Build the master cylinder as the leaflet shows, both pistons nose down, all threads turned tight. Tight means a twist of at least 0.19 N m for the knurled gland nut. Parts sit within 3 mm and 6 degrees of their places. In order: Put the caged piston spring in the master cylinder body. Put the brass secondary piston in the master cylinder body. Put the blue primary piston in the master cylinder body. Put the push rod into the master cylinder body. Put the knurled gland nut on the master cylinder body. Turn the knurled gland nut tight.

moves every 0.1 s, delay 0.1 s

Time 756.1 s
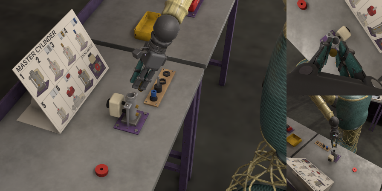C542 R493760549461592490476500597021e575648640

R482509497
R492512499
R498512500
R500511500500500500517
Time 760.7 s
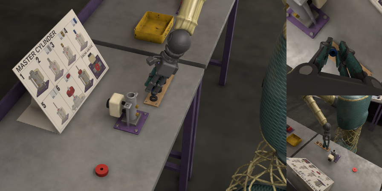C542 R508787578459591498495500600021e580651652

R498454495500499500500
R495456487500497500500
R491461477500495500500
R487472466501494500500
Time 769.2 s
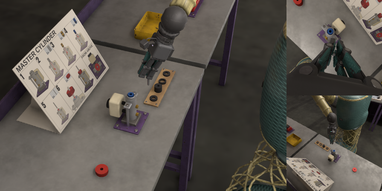C542 R501755556461592492479500598007e586640643

R497500491500498500500
R499500498500499500500
hold
hold
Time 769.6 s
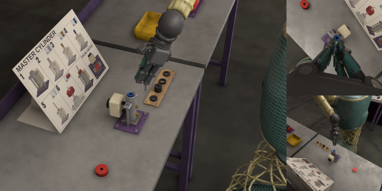C542 R499755550461592490476500597007e582642640

hold
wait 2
R501500500
hold
R500500500
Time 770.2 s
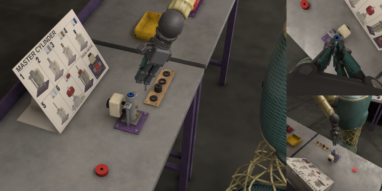C542 R499755550461592490476500597007e583641640

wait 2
R493501499
R485502498
R476503497
R472503497
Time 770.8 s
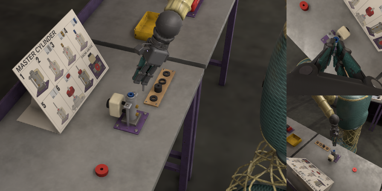C542 R496756550461592490476500597007e580643640

R478506497
R486508498
R494510499
R498512500
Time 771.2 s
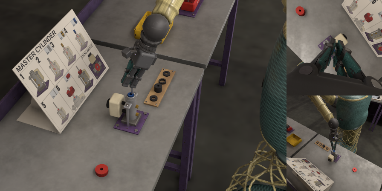C542 R486758549462592490476500597007e574648638

R499516500
R499519500
R500521501
R500523501
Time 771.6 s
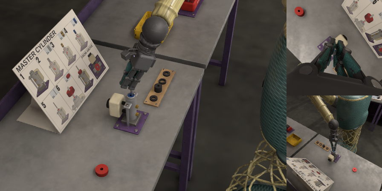C542 R486760548461591490476500597008e573648637

hold
R501514501
hold
hold
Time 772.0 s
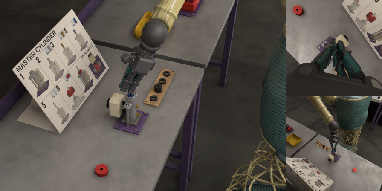C542 R486763548460591490476500597007e572649636

R502505501
R502499501500500499500
R503496501499500503500e508490496
R503494501499500508500e513482491
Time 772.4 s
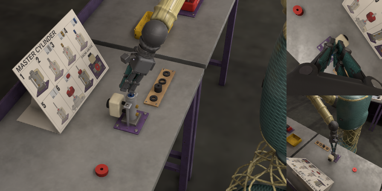C542 R486763548461591490476500597007e572649637

R502494500498500513500e515478487
R502496499497500515500e515479485
R502498500497500512500e511486491
R502498500497500508500
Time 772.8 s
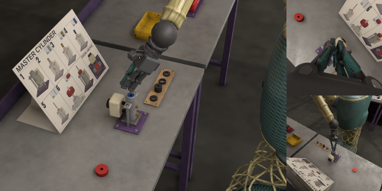C542 R487761549444582487476499597007e579640631

Re502498500
hold
hold
hold
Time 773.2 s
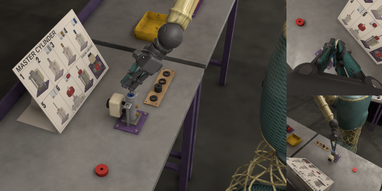C542 R487761549440578485476500597007e580639631

hold
R501501501
R502501500
R502503500
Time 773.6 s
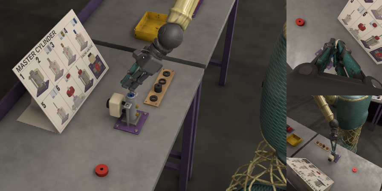C542 R487761549440578485476500597007e580640631

R501505500
R500507500
R499508500
R500509500
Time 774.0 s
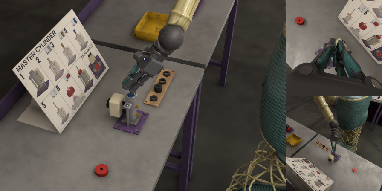C542 R488763549440578485476500597007e578641631

R500509500
R500506500
hold
hold
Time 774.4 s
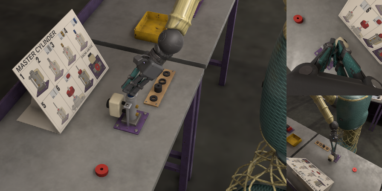C542 R487767549440578485476500597007e576643632

hold
R500499500500500500529
hold
hold
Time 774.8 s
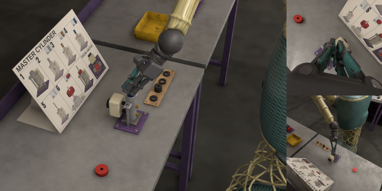C542 R487766549440578485476500597019e576643632

hold
R500497500
R500490500
R500481500501500497500e511489498
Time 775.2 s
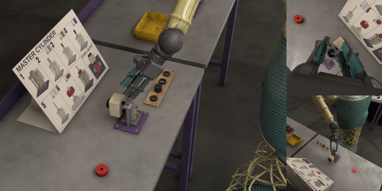C542 R487766549440578485476500597036e577643632

R501475500503500492500e509494506
R501473500503500489500e506500513
R500474500503500487500
R501476500503500487500
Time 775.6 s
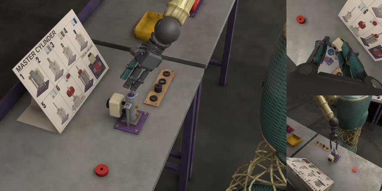C542 R488756549448584488476500597036e581640634

R502482499502500490500
R501490499501500494500
R500495499501500497500
hold
